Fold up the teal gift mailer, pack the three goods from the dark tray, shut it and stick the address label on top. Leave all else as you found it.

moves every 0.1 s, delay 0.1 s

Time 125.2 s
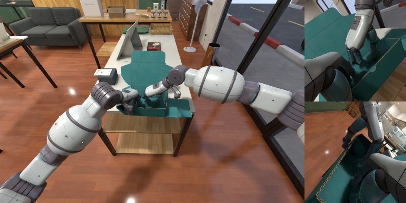C547 R503637376499599516400498509019t521539652i529576653m506581655e622573306 L475634362504600509462510408058t522483653i530405655m506405654e387629262 E500547

R504506500i501505501 L500516505t499507500i500491500m500491500
R507498500t500496501 L500514503499500500500
R511484499t500494501i501506501m500503500 L500513502t499501500i500495500m500494501
R513468500500501500500t500497501i500502501m500501500e514482495 Lt499499500m500494501
R516456499500503501500t500495500i500504500m500503500e519475493 Lt499498500i500494500m500493501
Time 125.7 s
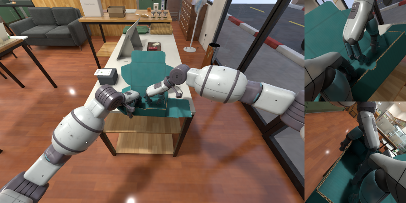C547 R504636375500599516400498510025t521536653i530581654m506581655e624572305 L475640364504600508462509408081t522497653i530395654m506396654e388630262 E500547

R518452497500506501500t500499500i499500500m500499500 Lt499497499i499494500m500493501
R516461496498508504500t501497500i500503500m500503500 Lt500497500i499494500m500493502
R512475498497510508500t501500500i500501500m500501500 Lt500497500
R510488501495513511500t500496500i500504500m500504500 Li500497500m500494502
R509494503495514513500t500499500i501500500m500501500 Lt500498500i500502500
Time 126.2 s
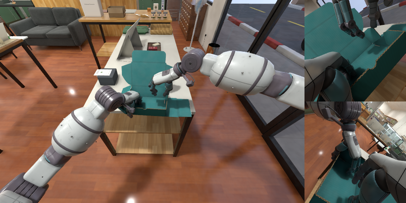C547 R513614373496599515402492521033t521531653i530585655m506585655e634563299 L475640365504599510462510408083t521494653i529388654m506392653e388631261 E500547

R508496502495514514500t500496500i500503500m500503500 Li501503500
R509497502496514514500t500499500i500501500m500501500 L500511500
R509497502496514514500t500496500i500504500m500504500 Lt500498501i500502500m499493503
R508497502496514514500t500499500i500501500m500501500e516504480
R508497502496514514500t500497500i500503500m500503500 Li500502500m499493503
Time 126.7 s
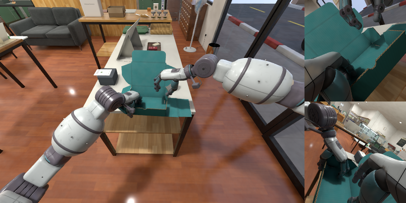C547 R516610373475596511415473546040t521528653i530588655m506588655e642567288 L475640364504599510462511408081t521493653i530390654m506392653e388631261 E500547

R508498501495514514500t500499500i499500500m500500499
R508497501495514514500t500496500i500503500m500503500 Lm499493503
R508497502496514514500t500499500i500501500m500501500
R508499502493511513500t500497500i500504500m500504500 Lm500492503
R511502502490507512500t501500500i500501500m500501500
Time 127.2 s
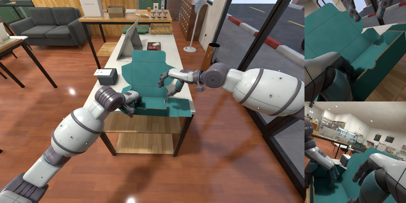C547 R519607373457589512436460565046t521525653i530591655m506591654e649569278 L475640364504599510462511408080t521492654i530392654m506392654e387631261 E500547

R512504502487504512500t500496500i500503500m500503500
R514505503486503512500t500499500i501500500m500500501 Lt500500499
R513505503486503512500t500496500i500503500m500503500
R513504503486503512500t500499500i500500499m500501500 Lt501500499m499491502
R513504502485503512500t500496500i500503500m500504500e502507492
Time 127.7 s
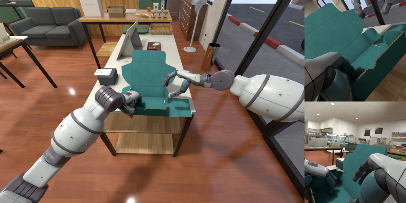C547 R525607372437578499454464581052t521522653i530594655m506594655e652571272 L475640364504599510462511408080t521492653i530392654m506392654e387631261 E500547

R513505502485502511500t500499500i500501500m500501500
R512505502486502511500t500497500i500504500m500503500
R512506503486502512500t501500500i500501500m500500499 Lt500500501m500490502
R513507503488501512500t500497500i500504500m500503500
R513510503490500512500t500499500i500500501m500501500 Lt499500501
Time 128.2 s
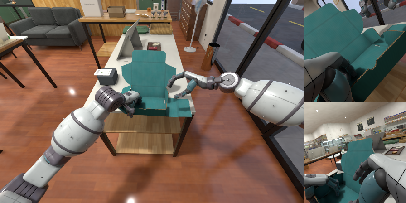C547 R531607372422561484464477590058t521519653i530598654m506597654e653577268 L475640364504599510462511408080t522493653i530392654m506392654e387631261 E500547

R512512504492500512500t500496500i500503500m500504500
R510512504492500512500t500499500i500499500m500501500
R510511504492499511500t500496500i500503500m500503500
R510511503492499511500t500494500i500506500m500506500
R507509503495500508500t500491500i500510500m500509500
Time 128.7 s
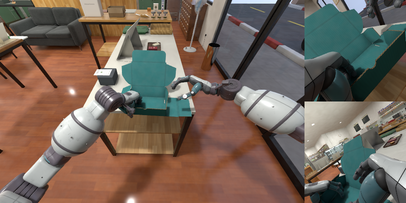C547 R537611372412540476467484593064t521516653i530600655m506600654e650588264 L475640364504599510462511408081t521493654i530392654m506391654e387631261 E500547

Rt500489500i500511500m500511500
Rt500489500i500511500m500511500 Lm500492502
Rt500489500i500511500m500511500 Lt500501500
R500501502499500500500t500489500i500510500m500510500 Lt500498500i500503500m500499501
Lt500494500i500505500m500502500
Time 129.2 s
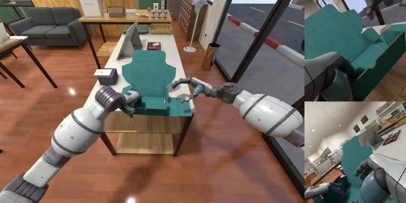C547 R538612372409533474468486594096t521500653i530616655m505616655e648592262 L475640364504599510462511408082t521493654i530392654m506390654e388631261 E500547

R500502502 Li500505500m500503500
Re501497501
Lm500503501
R499501502 Lt500499500i500503501m500502501
R495503504499500501500
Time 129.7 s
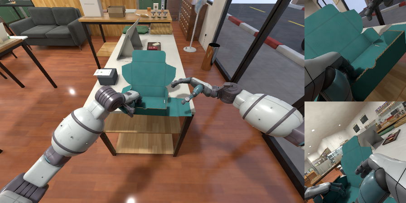C547 R538612372409533474468486594110t521493653i530623655m505623654e649591263 L475640365504599510462511408077t522490654i530394654m506391654e388631261 E500547

R489504508497500503500 Lt500501500i500502501
R486506510496500504500 Li500502500
R486506510496500504500e484520507 Li500501500
R485507509497500505500
R485509509497501505500
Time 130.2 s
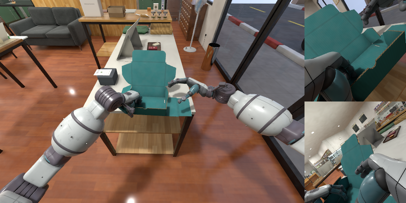C547 R533614375408527473469489594110t521493653i530623655m505623654e644596266 L475640365504599510462511408078t522491654i530394655m506391654e388631261 E500547

R485509509497501505500
R485510508497501505500 Lm500501501
R489513504497502505500e486518497
R494515498497503504500e490520489
R498512491499502502500e496516485
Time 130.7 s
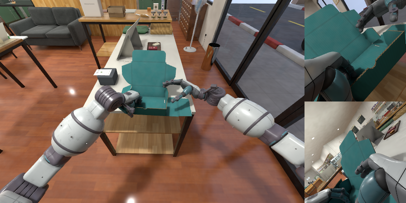C547 R526618378405517473471491595110t521493653i530623655m505623654e636606268 L476640365504599510462511408078t522491654i530394655m506391654e388631261 E500547

R498507487502500500500
R498503485503499499500m500499500
R498506483503499499500
R498507483503499500500
R497509484502499500500
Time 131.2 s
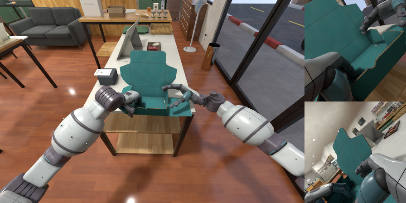C547 R525621372405517474472488595110t521493653i530623655m506624654e636611261 L475640365504599510462511408078t522491654i530394655m506391654e388631261 E500547

R497508488502500500500
R496508493502502501500m498498501
R494507497501506502500
R492507499501510503500
R492507499501512503500m497496500
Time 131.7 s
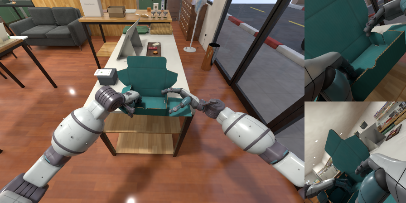C547 R523624366404517479476482595111t521493653i530623655m507625654e636615254 L475640365504599510462511408078t522491654i530394655m506391654e387631261 E500547

R491507499501513503500m497495500e493516479
R491507500501514504500e490518478
R491507500501514504500m496496500e487521478
R494506501499509503500t500503501m496496501e490515485 Lt500501500i500498500
Rm496495501e496506494 Li500497500m500500501
